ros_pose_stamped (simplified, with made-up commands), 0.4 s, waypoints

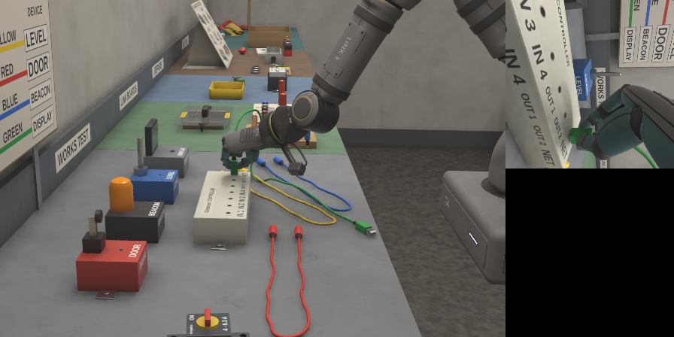R 540 -171 928, 18 -64 -75, 98 5 19, 0, tips 10 31 103, 13 50 106, 5 38 52. Base. Camera 474 1023 1290, 3 -96 -29, -100 -3 1
pose: {position: {x: 0.5400, y: -0.1705, z: 0.9275}, orientation: {x: 0.667, y: 0.654, z: -0.173, w: 0.312}}
gripper: {position: 0.0004}
thumb: {thumb_x: 0.0096, thumb_y: 0.0308, thumb_z: 0.1029}
index: {index_x: 0.0130, index_y: 0.0497, index_z: 0.1060}
middle: {middle_x: 0.0052, middle_y: 0.0380, middle_z: 0.0524}
base: {forward: 0.0000, left: 0.0000, turn_left: 0.000}

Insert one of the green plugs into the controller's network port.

pose: {position: {x: 0.5385, y: -0.1720, z: 0.9174}, orientation: {x: 0.667, y: 0.656, z: -0.174, w: 0.307}}
gripper: {position: 0.0000}
thumb: {thumb_x: 0.0179, thumb_y: 0.0648, thumb_z: 0.0834}
index: {index_x: 0.0220, index_y: 0.0124, index_z: 0.0817}
middle: {middle_x: 0.0052, middle_y: 0.0380, middle_z: 0.0521}
base: {forward: 0.0000, left: -0.0001, turn_left: 0.000}
